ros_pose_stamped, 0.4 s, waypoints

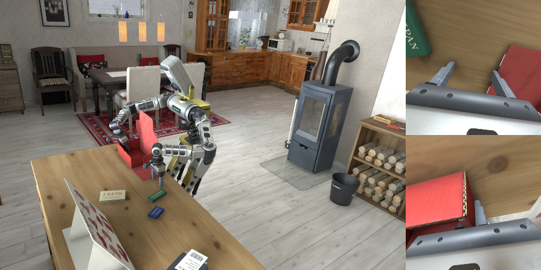R 424 -116 853, -38 -1 -92, 0 -100 1, 9. L 417 342 843, 0 1 -100, 1 -100 -1, 83. Base. Camera 1055 1671 1795, -53 -75 -40, -83 55 6
right_pose: {position: {x: 0.4239, y: -0.1159, z: 0.8525}, orientation: {x: 0.981, y: -0.003, z: -0.195, w: 0.003}}
right_gripper: {position: 0.0091}
left_pose: {position: {x: 0.4169, y: 0.3417, z: 0.8426}, orientation: {x: -1.000, y: -0.005, z: 0.002, w: 0.005}}
left_gripper: {position: 0.0835}
base: {forward: 0.0000, left: 0.0000, turn_left: 0.000}

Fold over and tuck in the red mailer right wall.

right_pose: {position: {x: 0.4220, y: -0.1146, z: 0.8484}, orientation: {x: 0.978, y: 0.000, z: -0.207, w: 0.001}}
right_gripper: {position: 0.0000}
left_pose: {position: {x: 0.4171, y: 0.3331, z: 0.8693}, orientation: {x: -1.000, y: -0.002, z: 0.003, w: 0.001}}
left_gripper: {position: 0.0859}
base: {forward: 0.0000, left: -0.0001, turn_left: -0.001}
